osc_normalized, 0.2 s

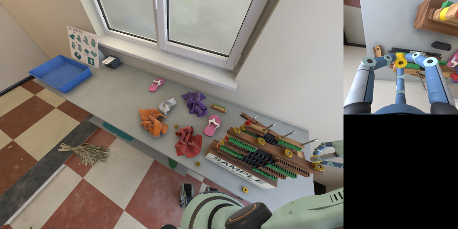R 253 -398 235, -1 7 -100, 65 76 5, 24, tips 0 -20 146, 17 10 146, -17 9 146. Base. Camera 42 220 774, 54 8 -84, 14 -99 0

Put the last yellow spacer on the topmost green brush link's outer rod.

[0.212, -0.076, 0.226, -0.001, -0.010, -0.131, 0.87, 0.000, 0.000, 0.000, 0.000, 0.000, 0.000, 0.000, 0.000, 0.000, 0.000, 0.000, 0.000]
